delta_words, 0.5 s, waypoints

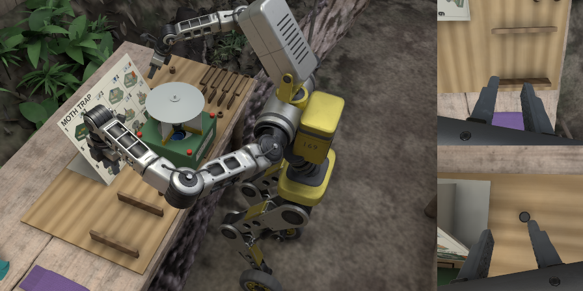R -240 1131 1358, -39 92 5, 14 0 99, 43. L -288 1005 762, 0 100 0, 79 0 -62, 29. Base. Camera 1289, 2 76 65, 100 -3 0

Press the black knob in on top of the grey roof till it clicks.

R left 11 down 90 away 27 tipaway 1 L right 0 B500500500
